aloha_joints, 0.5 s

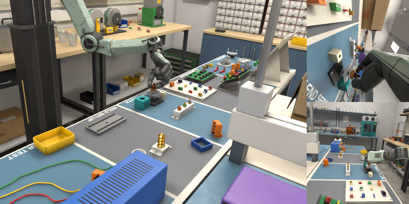R joints -7 19 81 -64 -75 7, 668 -150 964, -18 -83 -53, 96 -26 8, 14, tips 19 33 148, 20 79 150, 8 52 90, -13 48 80. Torso joints 728. Camera 1037 -1266 1412, -29 86 -41, 94 34 6
[-0.123, 0.330, 1.415, -1.114, -1.303, 0.117, 0.12, 0.019, 0.033, 0.148, 0.020, 0.079, 0.150, 0.008, 0.052, 0.090, -0.013, 0.048, 0.080, 0.728]

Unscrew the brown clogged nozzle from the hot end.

[-0.125, 0.331, 1.417, -1.113, -1.305, 0.115, 0.06, 0.020, 0.038, 0.149, 0.021, 0.072, 0.150, 0.008, 0.053, 0.090, -0.013, 0.048, 0.080, 0.728]
